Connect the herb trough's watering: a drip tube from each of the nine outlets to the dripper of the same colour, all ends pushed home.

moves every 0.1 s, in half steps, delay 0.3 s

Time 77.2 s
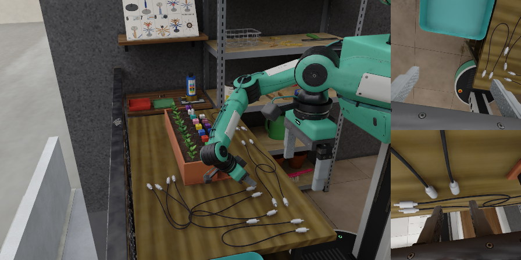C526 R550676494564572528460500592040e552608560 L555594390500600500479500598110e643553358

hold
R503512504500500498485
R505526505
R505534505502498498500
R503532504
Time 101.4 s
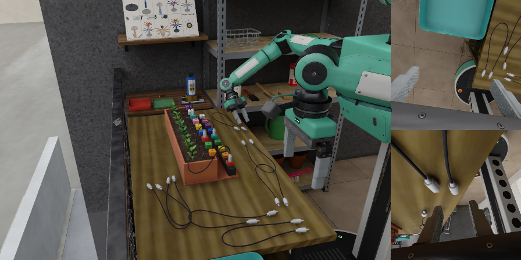C526 R559676622537572441584500554040e615584666 L555594391500600500479500598110e642553358

R504512499498498498485
R506526501
R504534501
R502532500
R502522498
R502512500
hold
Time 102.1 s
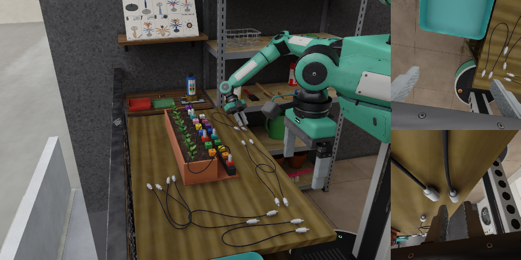C526 R560681622539570441584500555025e612585665 L555594391500600500479500598110e642553358

hold
hold
hold
hold
R502504498502500500500
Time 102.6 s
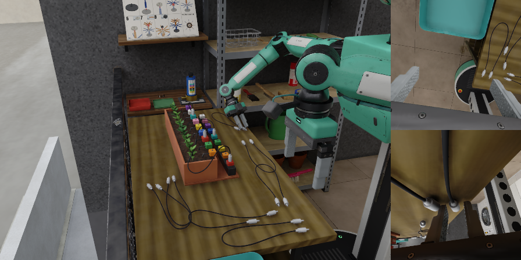C526 R560684622538570440584501555025e610585664 L555594391500600500479500598110e642553358

R500506498
hold
R500506498502500500500
hold
hold
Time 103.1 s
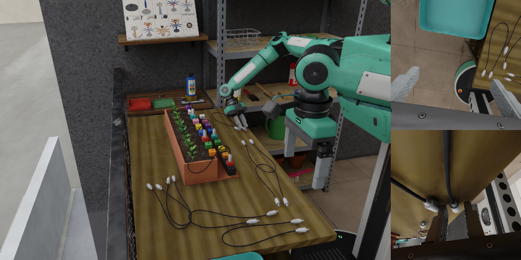C526 R560684622539570440584500555025e610586664 L555594391500600500479500598110e642553358

hold
R502504498502500500475
hold
hold
hold
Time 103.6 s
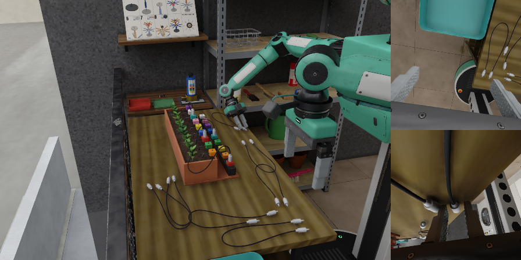C526 R560684622539570441584500555025e609586664 L555594391500600500479500598110e642553358

hold
hold
hold
hold
hold
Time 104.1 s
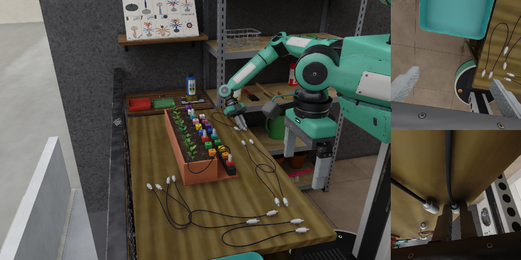C526 R560684622539571441584499555012e609586664 L555594391500600500479500598110e642553358

hold
hold
hold
hold
hold
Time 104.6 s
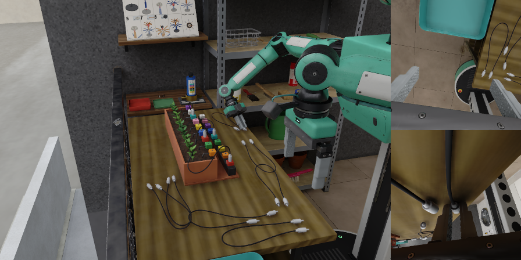C526 R560684622539571441584499555012e609586664 L555594391500600500479500598110e642553358

hold
hold
R502502500
hold
R498494502506496509500
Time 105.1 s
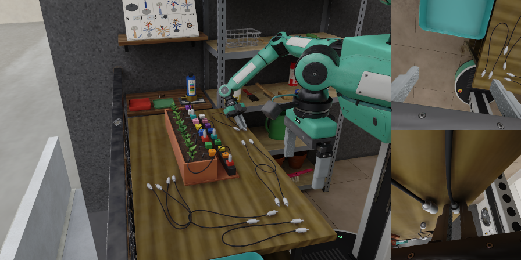C526 R560684622539571441584499555012e609586664 L555594391500600500479500598110e642553358

R495484503516492519500
R489464506522488528500
R485444509522488530500
R484432509522488530500
R481428508522486530500
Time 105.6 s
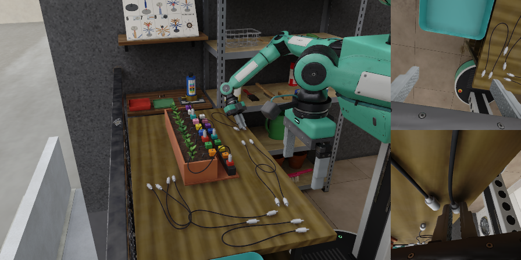C526 R558683622535578448581503558012e612585665 L555594391500600500479500598110e642553358

R479430508522486530500
R477430509522488530500
R472432512522488530500
R464436513522486530500
R448450515522486530500
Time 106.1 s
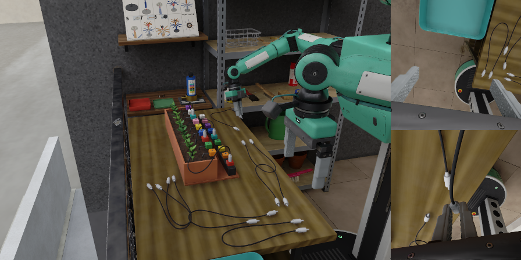C526 R553665625515594469572511569012e627582670 L555594391500600500479500598110e642553358

R434466517522488530500
R426480519523488532500
R422490520523486532500
R422494520525486532500
R422496520525488532500
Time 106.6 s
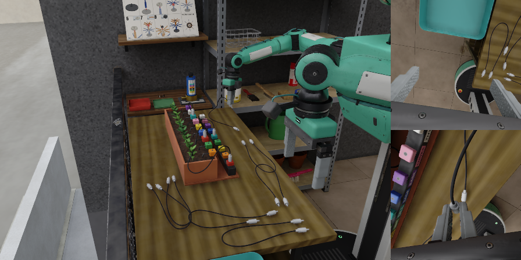C526 R540653629491599489559514579012e630582670 L555594391500600500479500598110e642553358

R422500520523488532500
R422504520522488530500
R433518520522488530500
R444534515523488532500
R462542512523488532500
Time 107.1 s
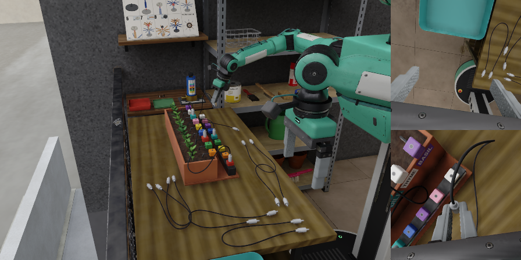C526 R518652634464593507545511588012e622581669 L555594391500600500479500598110e642553358

R477540507525486532500
R491530504520488527500
R496518501515490522500
R498506500509494513500
hold
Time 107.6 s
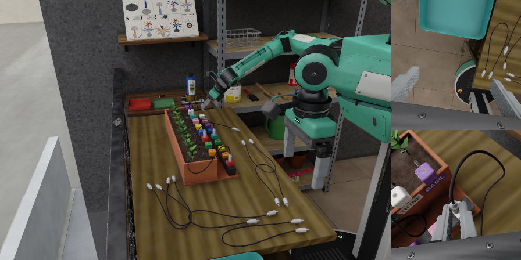C526 R506661637439577519533503595012e617583667 L555594391500600500479500598110e642553358

hold
hold
hold
hold
R502498502
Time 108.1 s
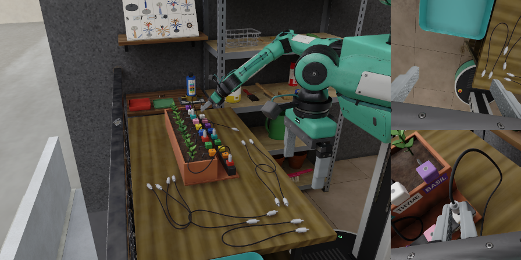C526 R506663637433571520529500596012e617583667 L555594391500600500479500598110e642553358

hold
R502498502
hold
hold
hold
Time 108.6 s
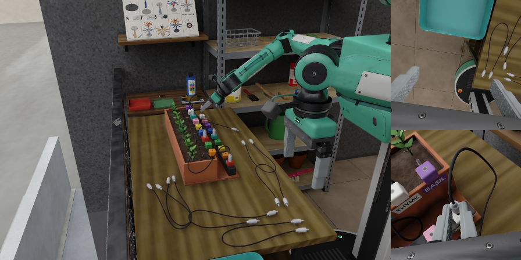C526 R506663638433571520529500596012e617583667 L555594391500600500479500598110e642553358

hold
hold
hold
hold
hold
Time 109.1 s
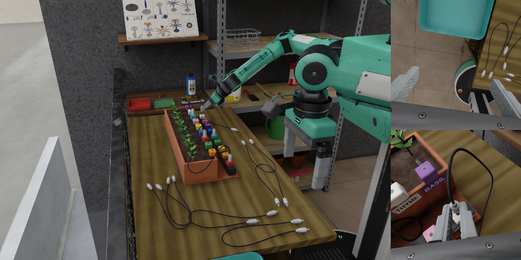C526 R506663638433571520529500596012e617583667 L555594391500600500479500598110e642553358

R504502499
R505508497
R505512497
R504512497
R502512500
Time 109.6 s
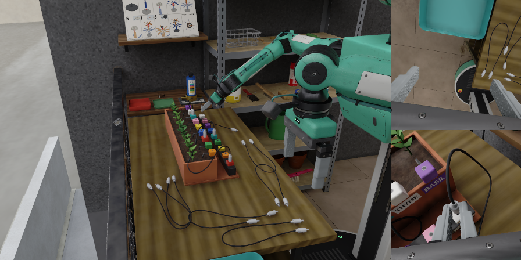C526 R506663638433571520529500596012e617583667 L555594391500600500479500598110e642553358

R502514500
R502516500
R504520501
R505532503
R507544505e474502493
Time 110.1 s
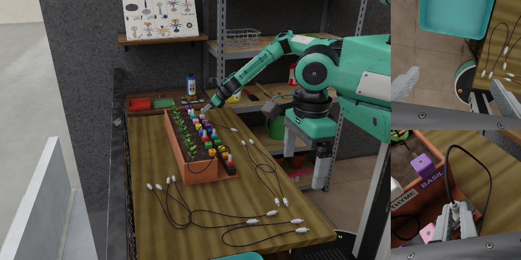C526 R506667638432571520529500596012e616584667 L555594391500600500479500598110e642553358

R507540505e478500492
R507536505e484504493
R505516503
R504496499
R504492499
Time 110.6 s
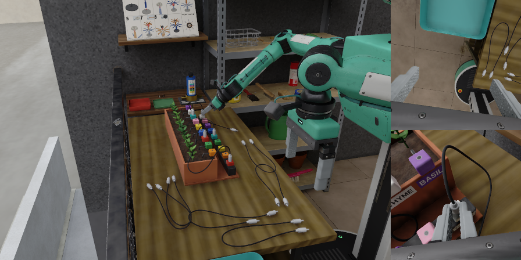C526 R506669638430568521529500596012e613584666 L556594390500600500479500598110e642553358

hold
hold
hold
hold
hold
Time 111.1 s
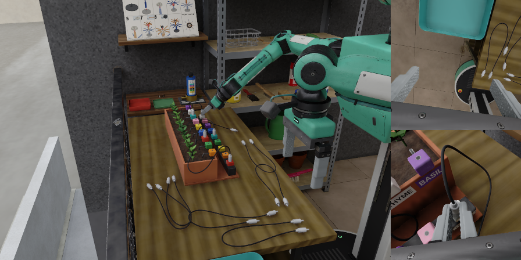C526 R506669638433571520529500596012e615584666 L555594391500600500479500598110e642553358

R504494499500502500518
hold
R504496499
hold
hold
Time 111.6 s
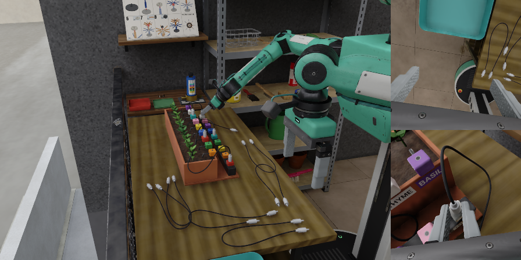C526 R506668638433571520530500596029e614583666 L555594391500600500479500598110e643553358

hold
hold
hold
R507494496496500493510
R515490495492502481500
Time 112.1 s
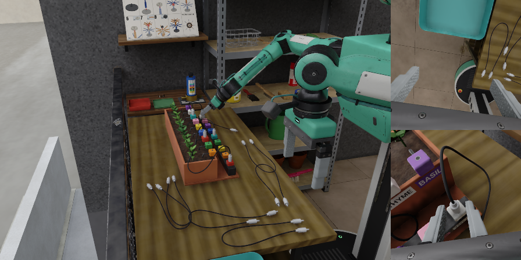C526 R506668638433571521530500595030e614583666 L555594391500600500479500598110e642553358

R523480493488504472500
R531476490485504466500
R536478485483504465500
R541484482483504465500
R545492479484504462500
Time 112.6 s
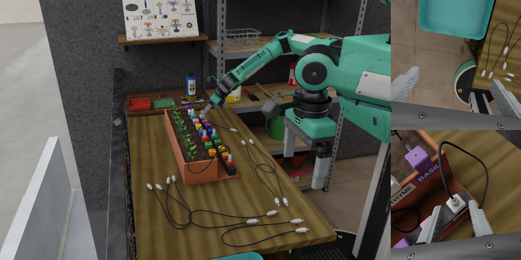C526 R509666637445582517532502595040e615583666 L555594391500600500479500598110e642553358

R546500476484504462500
R546504476482504463500
R546506476483506465500
R548508476485506464500
R546508476484504462500
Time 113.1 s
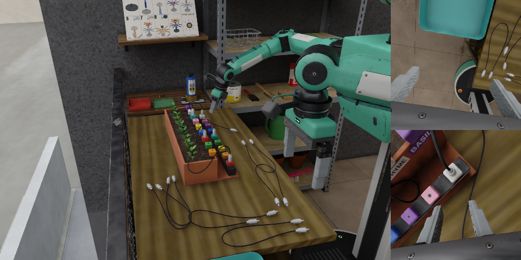C526 R520664632475597505536504593040e615582666 L555594391500600500479500598110e642553358

R546508474484504462500
R544510475484504462500
R544510477485504464500
R544510477483504465500
R545514479482506463500e464502485
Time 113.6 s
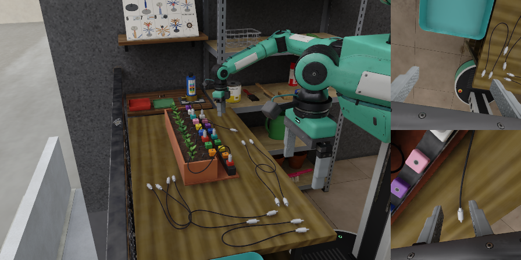C526 R532666625508599491542505591040e610582665 L555594391500600500479500598110e642553358

R541516480484506462500
R531520482485504464500
R525526485485504464500
R518524490485504466500
R515518493486504470500
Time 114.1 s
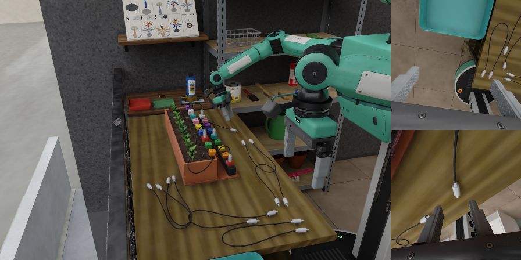C526 R542670620539589476548503588040e603583661 L555594391500600500479500598110e643552358

R511510496489504478500
R507504496493502487500
R504500497497500495500
hold
hold
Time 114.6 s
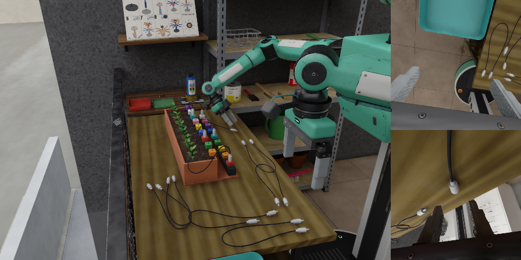C526 R546676618559573464551501586040e593588655 L555594391500600500479500598110e643553358

R503514504502500500485
R503530504502500498500
R502536502
R502532500e481510486
R502522500
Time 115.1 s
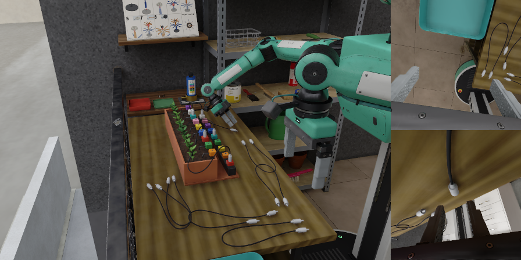C526 R546678618560571464551500586025e591589654 L555594391500600500479500598110e643553358

R502512500
hold
hold
hold
R502498500500500500475
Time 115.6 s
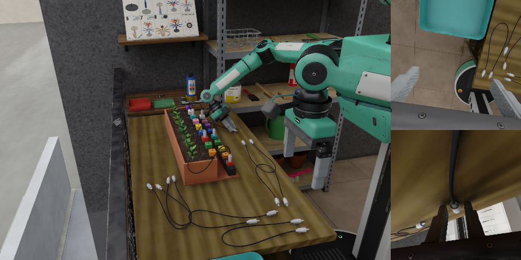C526 R546684618561571464551500586025e588591652 L555594391500600500479500598110e643553358

hold
hold
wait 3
R496488501504496511500
R490474502507494523500
R486452503509492533500
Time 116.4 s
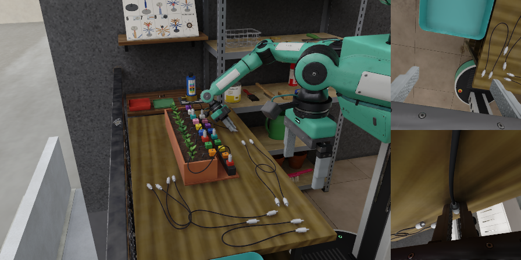C526 R546685618561571464551500586012e588592652 L555594391500600500479500598110e643553358

R482436504511490536500
R478428502511490536500
R478428500511490536500
R478428500509490537500
R478426502509490537500
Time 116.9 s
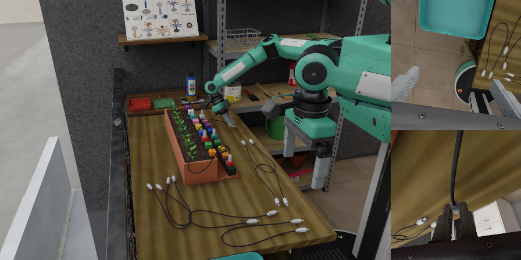C526 R543676619546584472545504589012e597586658 L555594391500600500479500598110e643553358

R476424503511492536500
R474426501511492536500
R467428500509490537500
R460432502509490537500
R443446501512490538500
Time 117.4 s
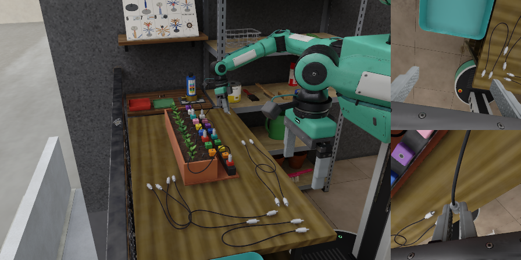C526 R536657620517597484535509593012e610581665 L555594391500600500479500598110e643553358

R428464498512490538500
R418480498511490536500
R416490499511490536500e474494491
R416494499512490538500e475494489
R418496498510492541500e475498489
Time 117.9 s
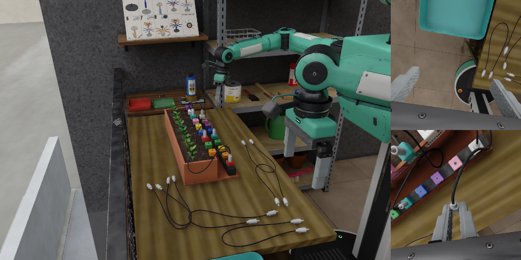C526 R523642620485599494523509597012e614580666 L555594391500600500479500598110e642553358

R420502498510492539500e475502489
R424508499512490538500e475504489
R443520499512490538500e485508495
R465526501509492537500e498510498
R486522501508494529500e502508502
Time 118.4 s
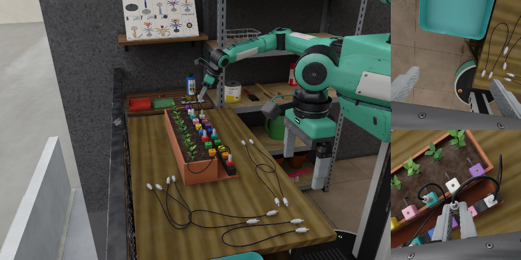C526 R501641619453588501512506599012e608579664 L555594391500600500479500598110e643553358

R496514499506494519500
R500508498
hold
hold
R502498500500500502500
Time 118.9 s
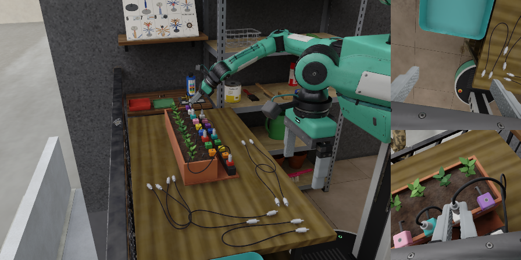C526 R491646619431572503504500600012e607581663 L555594391500600500479500598110e643553358

hold
hold
R504504499
R506510499
R506512499
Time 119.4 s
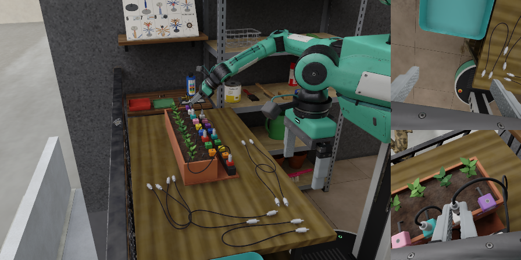C526 R491647619429571503504500600012e607581663 L555594391500600500479500598110e643553358

R504512499
R502512500
R502514502
R502516502
R503520504
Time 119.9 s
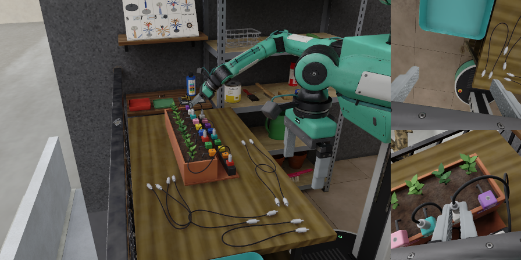C526 R492650619429571503504500600012e607582663 L555594391500600500479500598110e643553358

R503536505
R504550507
R504548507
R504538507
R505518503
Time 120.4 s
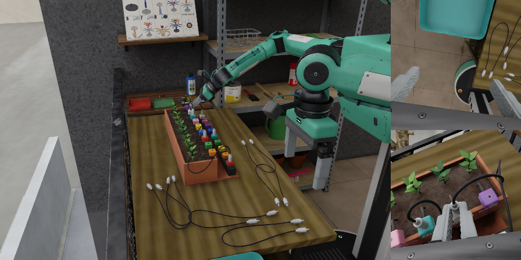C526 R491653619428569502503500600012e606582663 L556594391500600500479500598110e642553358

R504496499
R504492499
hold
hold
hold
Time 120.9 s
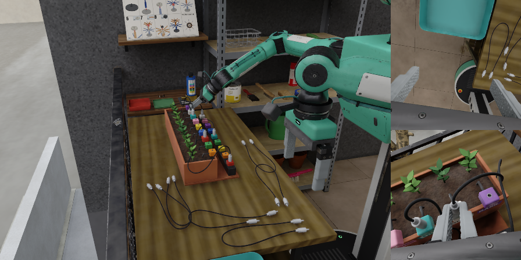C526 R491653619428570503504500600012e606583663 L555594391500600500479500598110e642553358

R504492499500500500518
R504494499
hold
hold
hold
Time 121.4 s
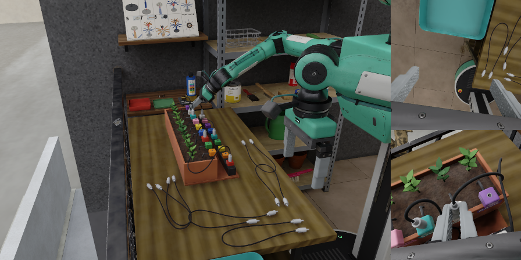C526 R491653619430571503504500600021e606583663 L555594391500600500479500598110e643553358

hold
hold
hold
R510490498507492494510
R520478498516486487500
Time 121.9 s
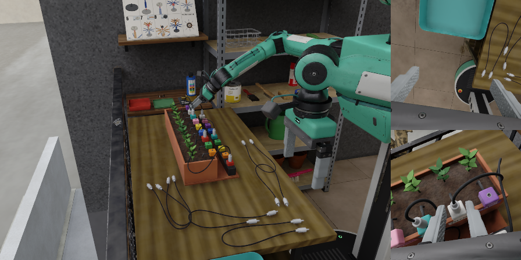C526 R492653619430571503504500600030e606583663 L555594391500600500479500598110e643553358

R532462498521480482500
R540452496522476479500
R545450489524476479500
R545456481524476479500
R549472470524476479500
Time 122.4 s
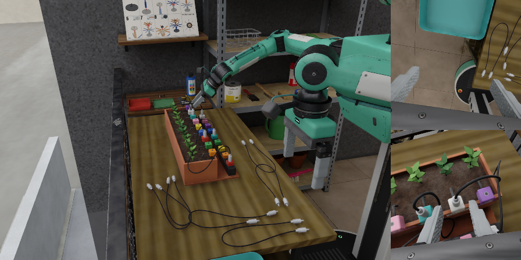C526 R496648619437577503492489599040e608581664 L555594391500600500479500598110e643553358

R558488462524474479500
R561498457522476479500
R561500457522476479500e482490491
R561500459524476479500e477488488
R563500459524476479500e473486485
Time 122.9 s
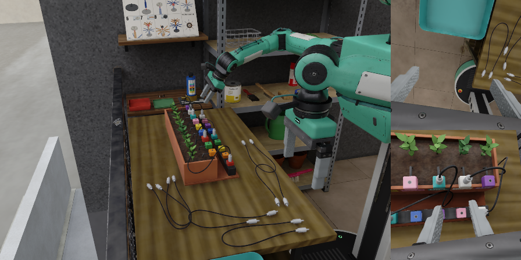C526 R509640612451587509466472590040e609580664 L555594391500600500479500598110e642553358

R563502459524476479500e471494487
R561498459524474479500e466494482
R562500461524476479500e463488481
R561498459522476479500e459490478
R561500459524476479500e454490475
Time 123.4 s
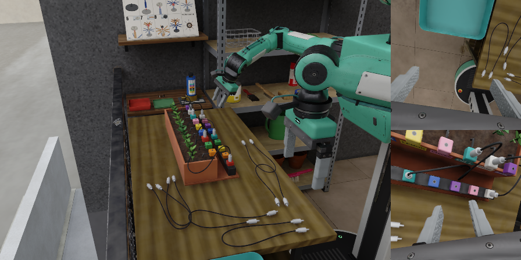C526 R525641601465592519442463572040e604577662 L555594391500600500479500598110e642553358

R562504461524476477500
R558512464524476479500
R554522465524476479500
R545538472524476479500
R533552481522476479500
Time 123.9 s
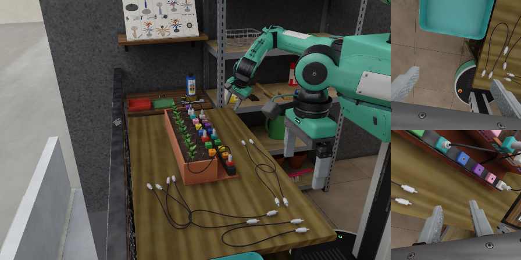C526 R540641591477592532421463548040e594575657 L555594391500600500479500598110e643552358

R524562489522476479500e446508456
R521564492524476479500
R515562495524476479500
R515564495522476479500
R515564495522476479500
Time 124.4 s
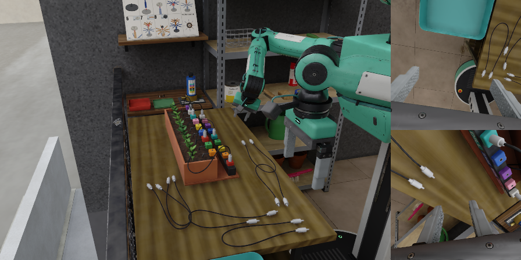C526 R550654585485587548407471522040e580576646 L555594391500600500479500598110e643553358

R513560495522474479500
R512550498524474479500
R510540498523478481500e463520446
R506526499517482484500e471510455
R504514499510488490500e482504471
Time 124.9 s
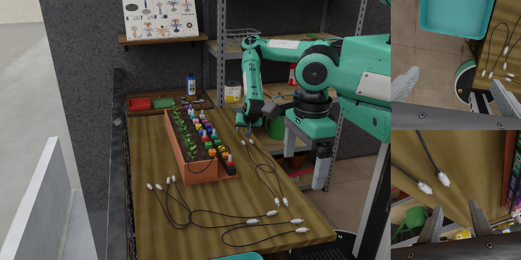C526 R553670584488577562401489495040e568583633 L555594391500600500479500598110e643553358

R502504502e493504487
Re500504498
R502500502500500500500
hold
R502502502500500500485
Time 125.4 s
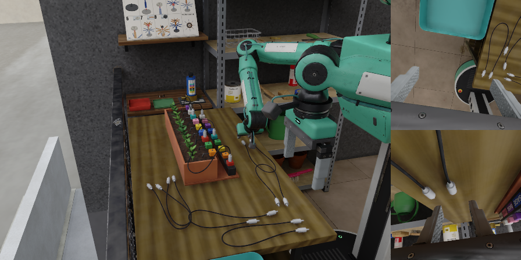C526 R554676584488571570401500483040e562586624 L555594391500600500479500598110e643553358

R503514504
R505526505500498500500
R505534505
R502534502
R500524500
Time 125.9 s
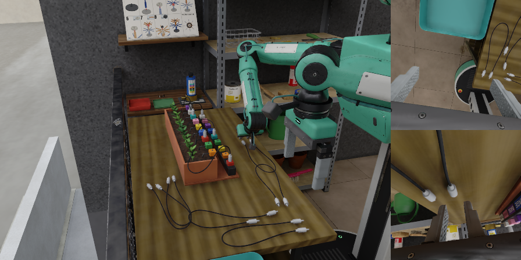C526 R554678584488571570402500483025e562587623 L555594391500600500479500598110e643553358

R502512500
R502504502
hold
hold
hold
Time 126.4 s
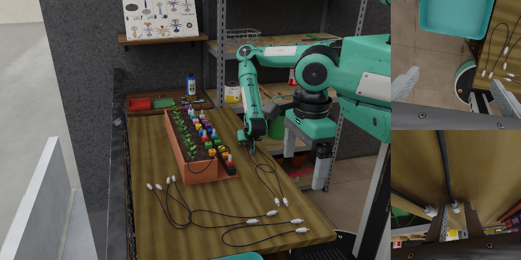C526 R554684584487571570402500482025e561591622 L555594391500600500479500598110e643553358

R500498500500500500475
hold
hold
hold
hold
hold
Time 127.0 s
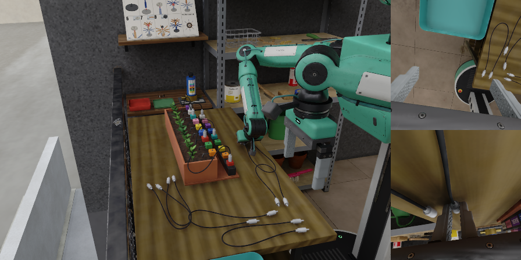C526 R554684584487571570402500482013e561591622 L555594391500600500479500598110e643553358

R506470499496504501500
R511438494494508499500
R516410487489516498500e513454526
R522396479487522498500e513446526
R529392470485524499500
R533394463484524499500e510446510
R536396458484524499500e505430503
